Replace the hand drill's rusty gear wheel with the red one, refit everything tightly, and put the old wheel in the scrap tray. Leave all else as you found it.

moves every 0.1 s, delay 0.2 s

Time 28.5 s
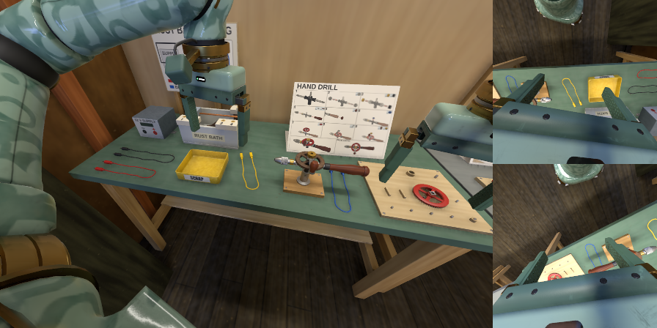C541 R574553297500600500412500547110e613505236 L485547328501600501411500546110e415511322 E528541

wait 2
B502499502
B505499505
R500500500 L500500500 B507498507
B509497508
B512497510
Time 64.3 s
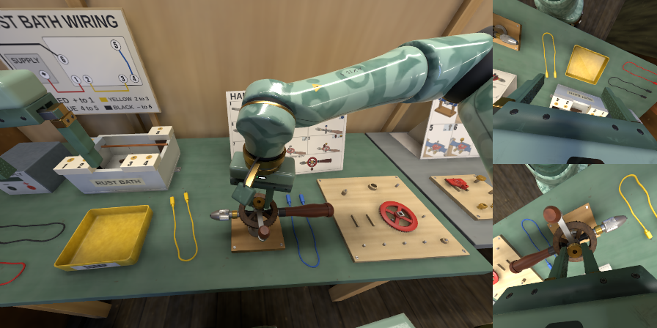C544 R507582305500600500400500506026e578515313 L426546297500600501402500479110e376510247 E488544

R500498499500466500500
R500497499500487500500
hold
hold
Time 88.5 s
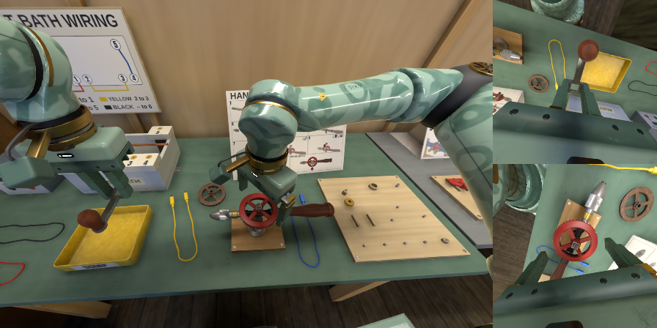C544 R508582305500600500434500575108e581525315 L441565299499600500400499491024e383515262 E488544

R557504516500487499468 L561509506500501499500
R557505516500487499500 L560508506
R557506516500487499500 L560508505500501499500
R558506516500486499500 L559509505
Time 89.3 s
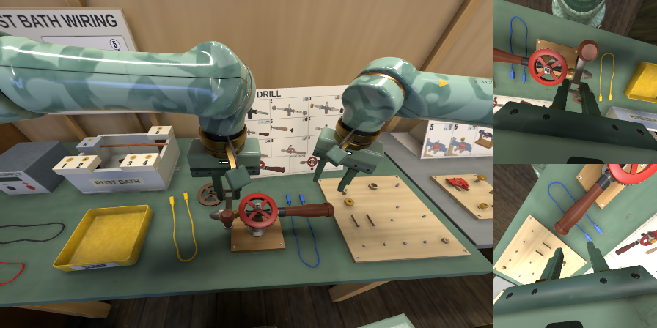C544 R552579318499600500412499547046e619527290 L494573304499600498400499493024e424514288 E488544

R545527513500490498500 L519513501
R535541509500492498500 L515512501
R520547505500495499500 L508507501
R508546501 L502502499500501500500
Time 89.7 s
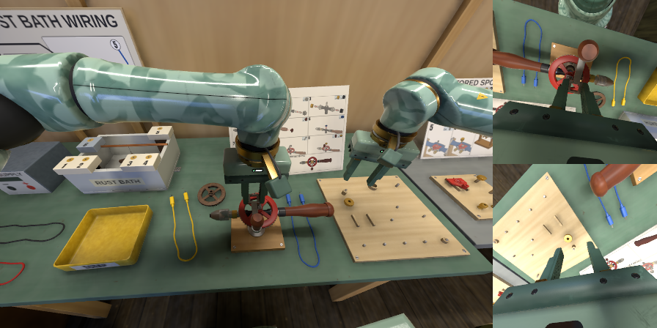C544 R574586325499600500405499531046e629533277 L505579305499600499400499493024e435518291 E488544

R501536500
R499525500
R500513500
R500505499 L500499500
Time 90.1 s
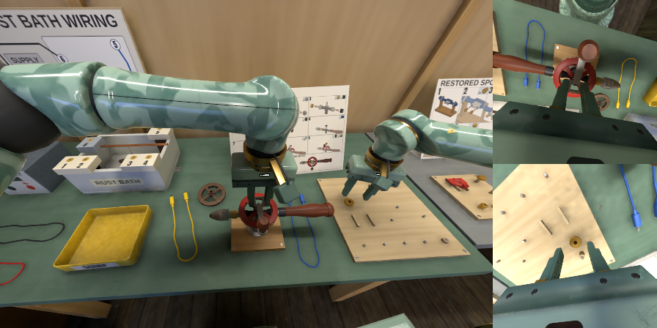C544 R580603326499600499404499527046e630538275 L508581305499600499400499494024e437519292 E488544

hold
hold
hold
hold
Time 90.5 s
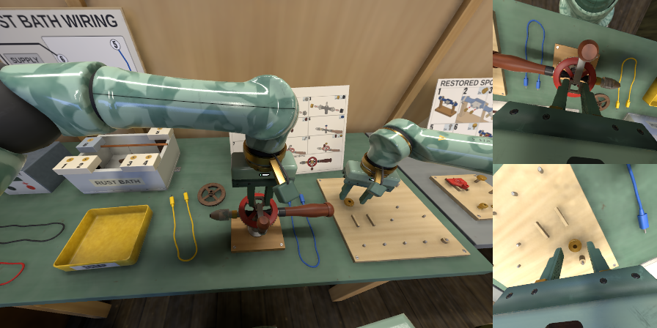C544 R580608326500600500404500527046e630538276 L508581305499600499400499494024e437519292 E488544

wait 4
L499499499
hold
hold
hold
R500500500500500500495 L500501499
R500502500 L501503499500500499500
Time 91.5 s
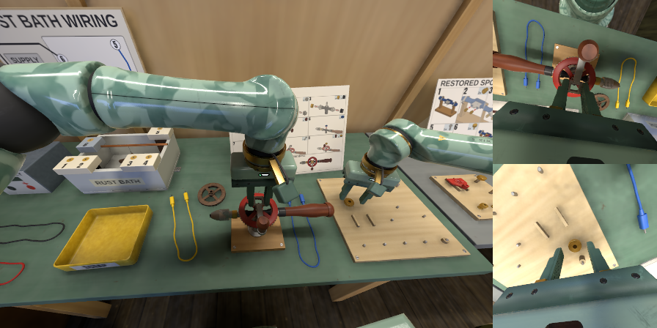C544 R580608326500600500404500527046e630538276 L507581305499600499400499494024e437519292 E488544

R500504499 L501504499
R500504499 L500505500
R500504499 L499505499
R500504500 L500505499
